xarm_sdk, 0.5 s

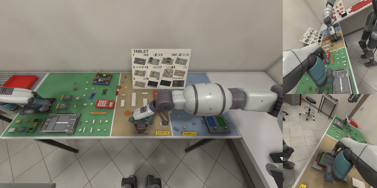R 382 0 24, -4 -2 -100, 7 100 -3, 28, tips 24 25 134, 25 91 136, 9 56 78. L 357 476 225, 0 0 -100, -34 94 0, 8, tips 24 -38 133, 26 -79 135, 9 -54 93. Base. Head 0 53. Camera 122 0 666, 60 0 -80, 0 -100 0
right.set_servo_cartesian([381.6, -0.5, 23.9, -178.5, -2.0, 176.0])
right.set_gripper_position(197)
right.move_thumb(24.4, 25.2, 133.8)
right.move_index(24.9, 90.8, 135.6)
right.move_middle(8.6, 55.7, 78.2)
left.set_servo_cartesian([357.2, 475.9, 224.8, 180.0, 0.2, -159.8])
left.set_gripper_position(59)
left.move_thumb(24.0, -38.0, 133.4)
left.move_index(26.1, -79.0, 134.9)
left.move_middle(8.9, -54.3, 92.8)
base.move(0.0, 0.0, 0.0)
head.move(0.0, 52.8)

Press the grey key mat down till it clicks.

right.set_servo_cartesian([381.6, -0.3, 29.5, -178.5, -2.0, 176.1])
right.set_gripper_position(220)
right.move_thumb(24.4, 23.3, 133.8)
right.move_index(24.9, 92.3, 135.6)
right.move_middle(8.6, 54.7, 83.3)
left.set_servo_cartesian([357.3, 475.9, 224.8, 180.0, 0.2, -159.8])
left.set_gripper_position(61)
left.move_thumb(23.9, -38.1, 133.4)
left.move_index(26.0, -79.0, 134.8)
left.move_middle(8.9, -54.3, 93.0)
